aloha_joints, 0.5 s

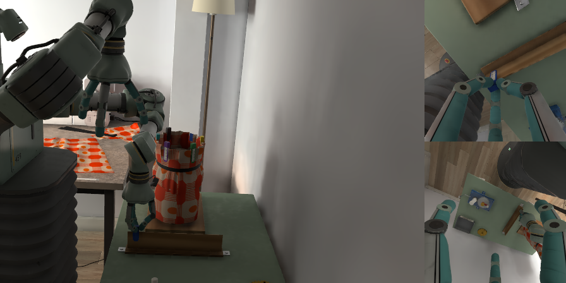R joints 123 33 -75 107 -107 142 119, 356 -140 477, 0 0 -100, 0 100 0, 142, tips 0 -82 147, 71 41 147, -71 41 147. L joints 88 31 -108 122 -129 89 72, 387 113 83, 0 0 -100, 100 9 0, 7, tips 0 10 145, 11 -6 146, -11 -6 146. Torso joints 336. Base. Camera 581 -1113 751, 1 95 -30, 100 2 8
[1.536, 0.547, -1.886, 2.136, -2.244, 1.555, 1.253, 0.05, 0.000, 0.010, 0.145, 0.011, -0.006, 0.146, -0.011, -0.006, 0.146, 2.146, 0.578, -1.311, 1.873, -1.873, 2.485, 2.083, 1.00, 0.000, -0.082, 0.147, 0.071, 0.041, 0.147, -0.071, 0.041, 0.147, 0.336, 0.000, 0.000, 0.000]

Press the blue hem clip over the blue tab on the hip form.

[1.640, 0.559, -1.832, 2.175, -2.139, 1.613, 1.225, 0.10, 0.000, -0.009, 0.133, -0.016, 0.009, 0.124, 0.016, 0.009, 0.125, 2.143, 0.578, -1.309, 1.877, -1.873, 2.484, 2.087, 1.00, 0.000, -0.082, 0.147, 0.071, 0.041, 0.147, -0.071, 0.041, 0.147, 0.337, 0.000, 0.000, 0.000]
